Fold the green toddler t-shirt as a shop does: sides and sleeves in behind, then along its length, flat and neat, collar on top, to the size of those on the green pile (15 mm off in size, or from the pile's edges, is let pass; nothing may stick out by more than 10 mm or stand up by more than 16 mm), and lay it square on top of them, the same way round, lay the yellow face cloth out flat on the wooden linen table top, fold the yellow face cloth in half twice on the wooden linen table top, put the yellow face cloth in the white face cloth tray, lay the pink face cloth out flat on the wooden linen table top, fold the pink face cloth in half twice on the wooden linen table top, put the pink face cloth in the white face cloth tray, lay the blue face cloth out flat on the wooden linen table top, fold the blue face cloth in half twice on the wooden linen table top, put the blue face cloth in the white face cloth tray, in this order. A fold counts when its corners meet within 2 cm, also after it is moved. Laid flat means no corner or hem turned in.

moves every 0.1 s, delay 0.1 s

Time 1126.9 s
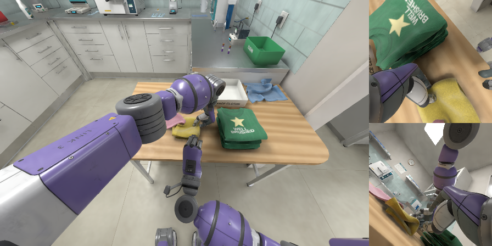C551 R503608313529541587493411545016t515525624i515569625m506544574r490540566e559603226 L509620343436577497423436496000t515465624i516445624m507455563r490457556e471551296 E500552

R473501501500501500500
R474500502
R474500501500501500500
R476501501
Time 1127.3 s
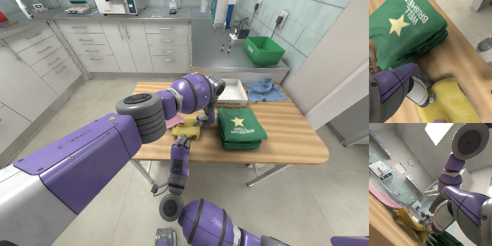C551 R493609314530541586493411544016t515525624i515569625m506544574r490540566e549605229 L509620343436577497423436496000t515465624i516445624m507455563r490457556e471551296 E500552

R480501501
R485500501
R492500501
hold
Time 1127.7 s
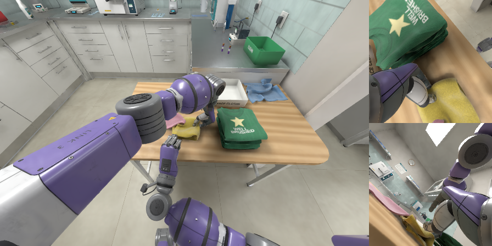C551 R484609314531541586493411544016t515525624i515569625m506544574r490540566e541605230 L509620343436577497423436496000t515465624i516445624m507455563r490457556e471551296 E500552

R500500500
hold
R500499500499500500500
R498497504498500501500
R497494509497499502500
